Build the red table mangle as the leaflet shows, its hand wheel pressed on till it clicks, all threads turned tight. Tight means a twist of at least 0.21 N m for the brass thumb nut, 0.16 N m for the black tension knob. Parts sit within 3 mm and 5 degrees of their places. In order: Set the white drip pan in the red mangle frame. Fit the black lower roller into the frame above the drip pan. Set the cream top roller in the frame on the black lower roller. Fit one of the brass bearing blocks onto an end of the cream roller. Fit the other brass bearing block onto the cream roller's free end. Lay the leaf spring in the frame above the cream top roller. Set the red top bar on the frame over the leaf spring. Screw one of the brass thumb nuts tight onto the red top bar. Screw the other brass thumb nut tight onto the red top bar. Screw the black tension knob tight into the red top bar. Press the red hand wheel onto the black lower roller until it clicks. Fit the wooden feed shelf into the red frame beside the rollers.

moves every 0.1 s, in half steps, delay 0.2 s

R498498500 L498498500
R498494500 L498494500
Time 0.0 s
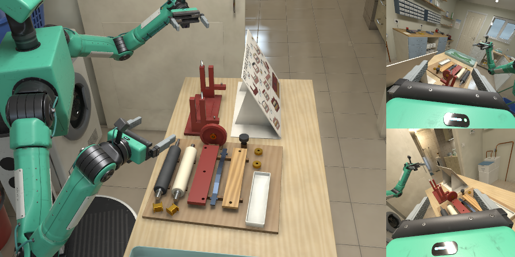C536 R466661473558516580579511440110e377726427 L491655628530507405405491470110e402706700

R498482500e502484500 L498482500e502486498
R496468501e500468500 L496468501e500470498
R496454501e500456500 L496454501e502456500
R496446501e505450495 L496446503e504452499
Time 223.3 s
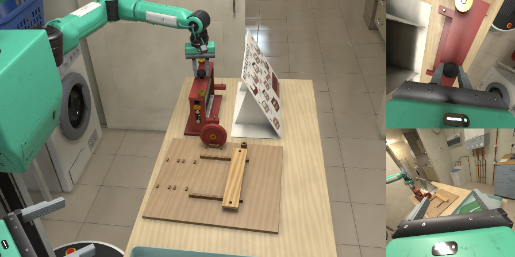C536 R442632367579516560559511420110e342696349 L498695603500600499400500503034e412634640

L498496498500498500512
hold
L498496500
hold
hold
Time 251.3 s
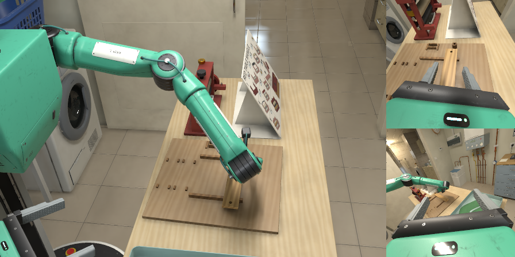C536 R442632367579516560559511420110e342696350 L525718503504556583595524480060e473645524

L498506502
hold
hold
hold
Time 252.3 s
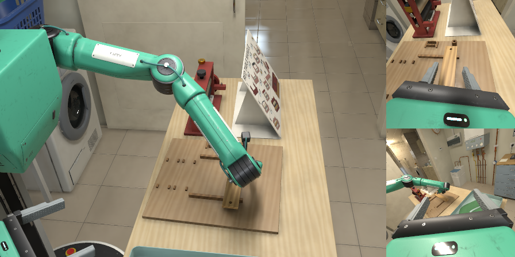C536 R442632367579516560559511420110e342696350 L525722503504556583595524480060e472647523

L483558507
L486544504
L490524502
L494510503
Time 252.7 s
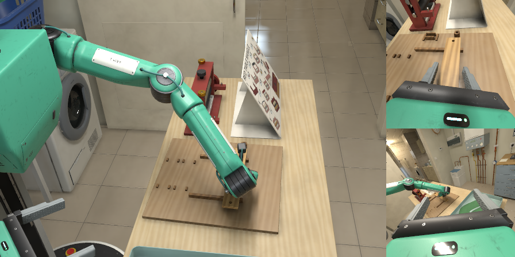C536 R442632367579516560559511420110e342696350 L522733504504556583595524480060e470654522

hold
hold
L498498502498500500478
hold
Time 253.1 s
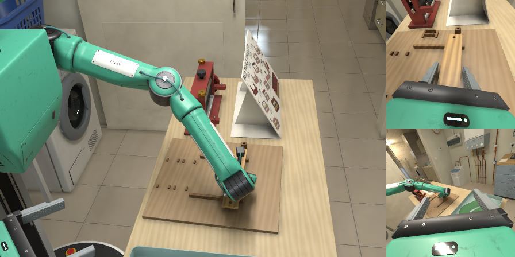C536 R442632367579516560559511420110e342696350 L522735504504556583595524480060e469657521

hold
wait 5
L499498504
hold
hold
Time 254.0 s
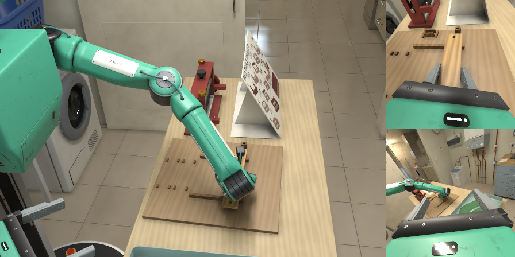C536 R442632367579516560559511420110e342696350 L522735504504556583595524479049e469657521

hold
L500478502
L503458504
L500438510500500500500
L493430523
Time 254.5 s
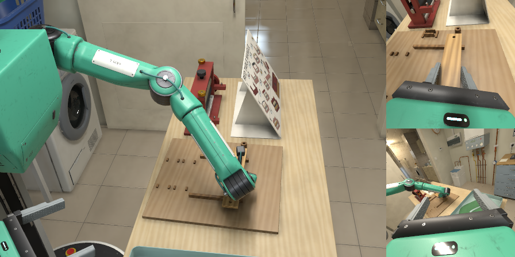C536 R442632367579516560559511420110e342696350 L522734504504556583595524479049e470656522

L486438555501498504500
L479456586501496506500
L474468607501494506500
L473470613501494506500
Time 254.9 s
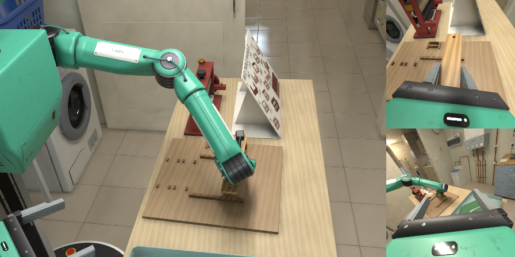C536 R442632367579516560559511420110e342696350 L521721509504556583595524479049e474645532

L475474613501496506500
L481476612501496506500e494466594
L487484613501496506500e491472584
L493488612501498506500
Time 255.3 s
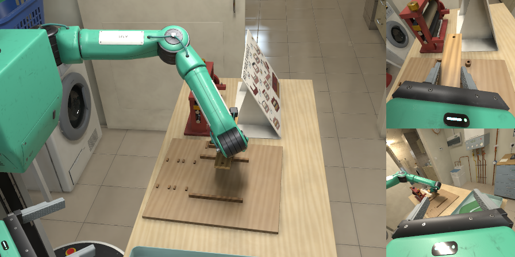C536 R442632367579516560559511420110e342696350 L516715531500556583594528482049e476637555

L497494612503500506500
L500498607503500504500
L504502603501500504500
L505502598501500504500
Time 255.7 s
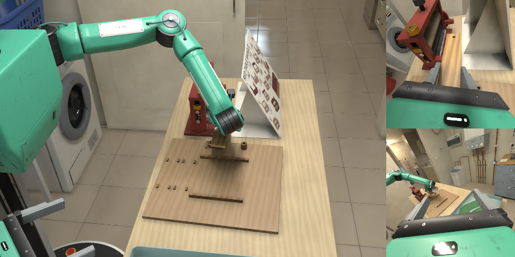C536 R442632367579516560559511420110e342696350 L515713554496555583593532483049e473631573

L504504592
L503504585
L503504572500500500500
L501504559e490498524
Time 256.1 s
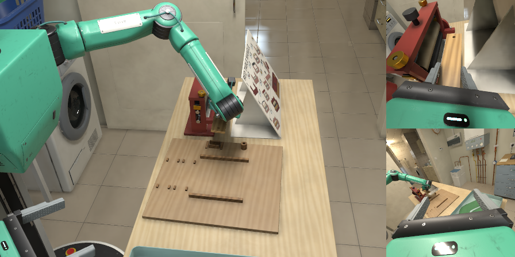C536 R442632367579516560559511420110e342696350 L516714575495554584592535483049e468630586

L500504542e494498515
L499502533500500500500e496500511
L499500522
L498500516
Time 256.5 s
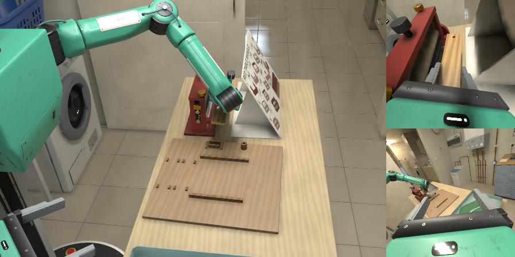C536 R442632367579516560559511420110e342696350 L517715588495554584592535484049e465629592

L498500512
L497500509
L499498504
hold
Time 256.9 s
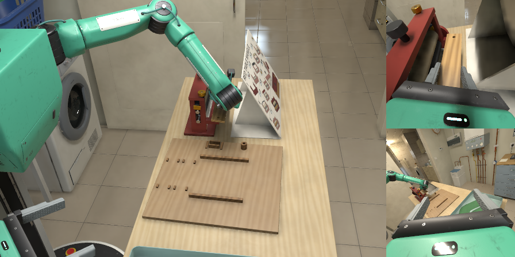C536 R442632367579516560559511420110e342696350 L517716591494554584592535483049e464629594

hold
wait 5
L496502511500500502500
L491506522501500504500
L488510530501500504500
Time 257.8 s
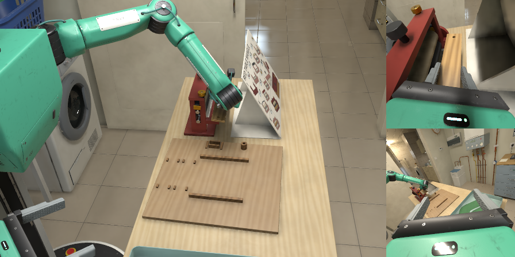C536 R442632367579516560559511420110e342696350 L517716592494554584592535483049e464629594

L489510532501500504500e492516515
L491510532501500504500e487518520
L490508530e491520518
L492502526500500502500e494508511
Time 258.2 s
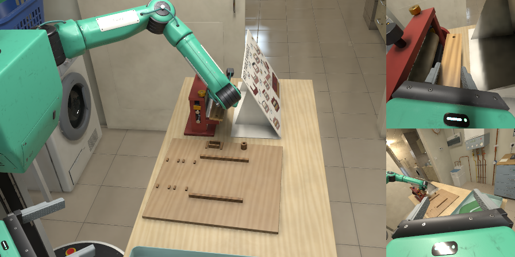C536 R442632367579516560559511420110e342696350 L515718598492554584591538484049e462630597

L493502521500500502500e497510507
L496500515500500502500
L495502509
L497498505
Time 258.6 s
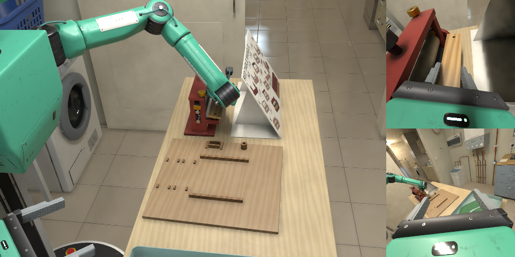C536 R442632367579516560559511420110e342696349 L514719603491553584590540484049e460632601

L496498503
hold
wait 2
L498502500
L498504500
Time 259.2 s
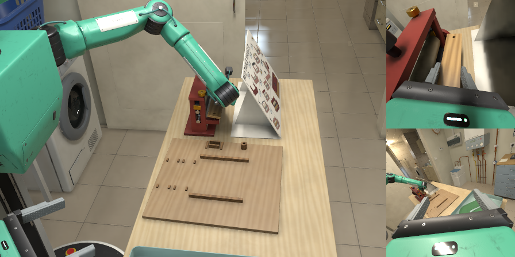C536 R442632367579516560559511420110e342696349 L514720604491553584590540484049e460633602

L498506500502500498500
L498506500
L498504500499500496500
L498502502
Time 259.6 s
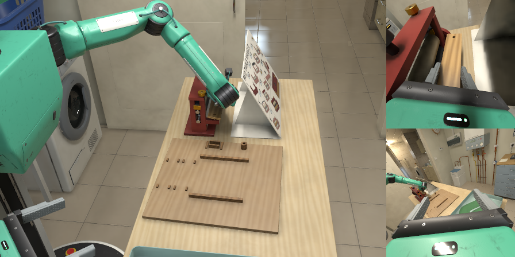C536 R442632367579516560559511420110e342696349 L514721604492553585591539484049e460633601

L498502502499500496500
L498504500499500496500
L498504500499500496500
L498502500499500496500
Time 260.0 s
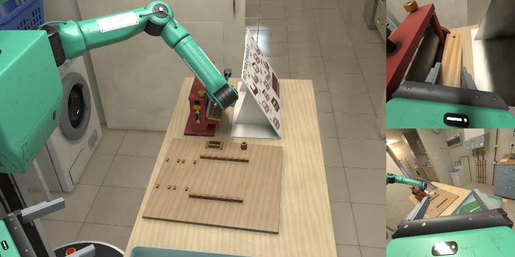C536 R442632367579516560559511420110e342696349 L514722604493553584591537484049e460634601

hold
hold
L498498500500500500510
L498498500500500500507
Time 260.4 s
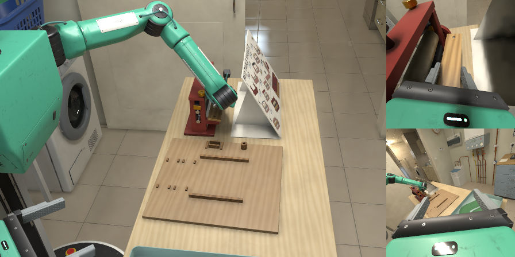C536 R442632367579516560559511420110e342696349 L514723604494554584592535484049e459634602

hold
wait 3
L500492490
L500482476
L500474464
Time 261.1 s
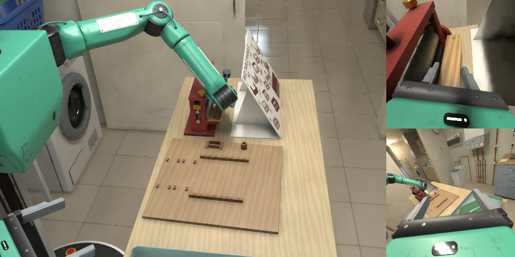C536 R442632367579516560559511420110e342696349 L514723603494554584592535484056e460634602

L501468455
L503462441
L504456431
L503450427
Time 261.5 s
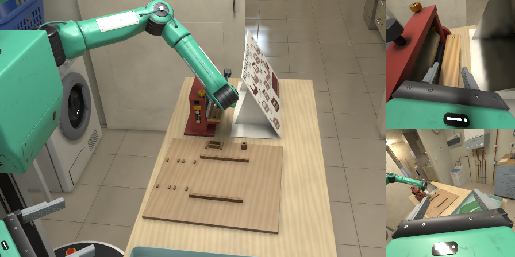C536 R442632367579516560559511420110e342696349 L514718597494554584592535484056e461632600

L499448429498500498500e517472467
L490444433493498497500e509468480
L482436436489496494500
L473430441483496493500
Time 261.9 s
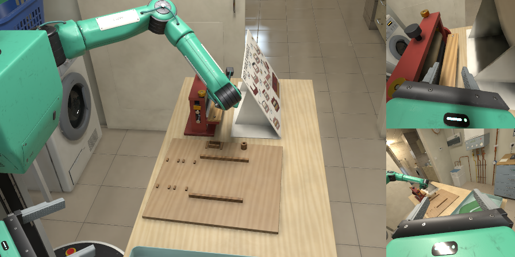C536 R442632367579516560559511420110e342696349 L515708582495554584592535483056e464628593

L466424449478496489500
L462422451476494488500e482436517
L460424451478494489500e483434511
L462426451478494489500e482448513
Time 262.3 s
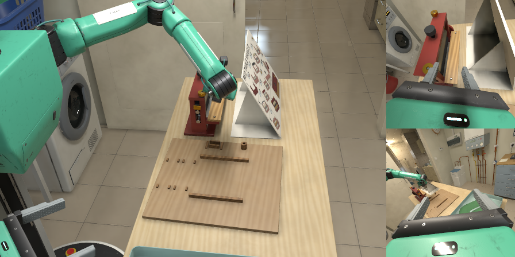C536 R442632367579516560559511420110e342696349 L510694569496564577594527482056e463620596

L465434455478494491500e481446509
L473448468483496493500e484454504
L481464479489496494500
L488482490
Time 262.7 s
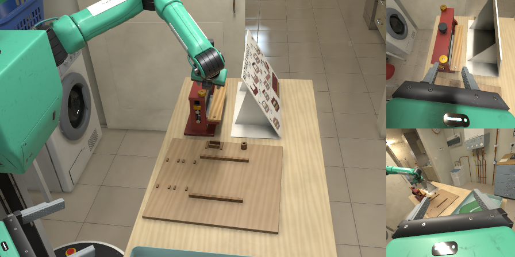C536 R442632367579516560559511420110e342696349 L503679558500575566597517482056e458607599

hold
hold
hold
hold
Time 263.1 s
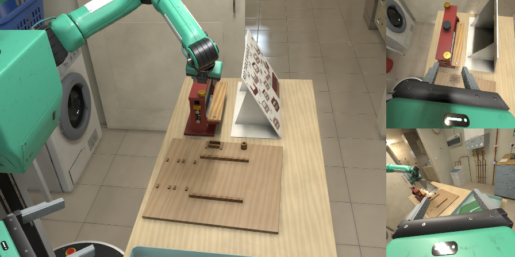C536 R442632367579516560559511420110e342696349 L500674555501578562598513483056e457604600

hold
hold
hold
hold
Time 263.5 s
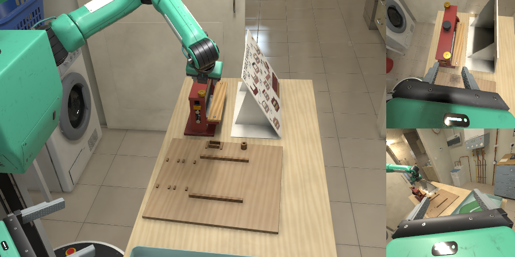C536 R442632367579516560559511420110e342696349 L500674555500578562598513483056e457604600

hold
hold
L498498502
hold
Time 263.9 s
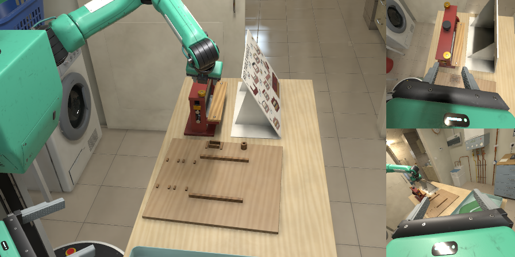C536 R442632367579516560559511420110e342696349 L500674555500578562598513483056e457604600

done
